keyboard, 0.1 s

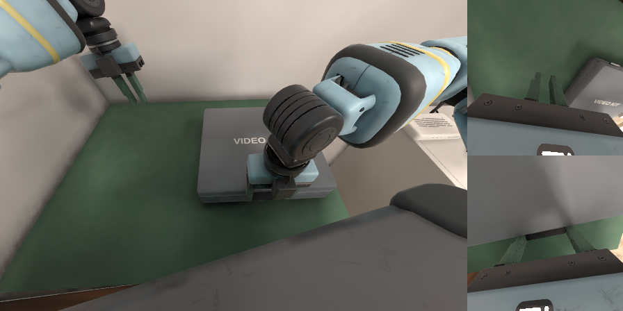R 81 349 143, 0 100 -4, 100 1 5, 80. L -267 275 392, 13 99 -11, 98 -11 15, 18. Base. Camera 420, 0 81 58, 100 0 0

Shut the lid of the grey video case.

R> a1 r10 x12
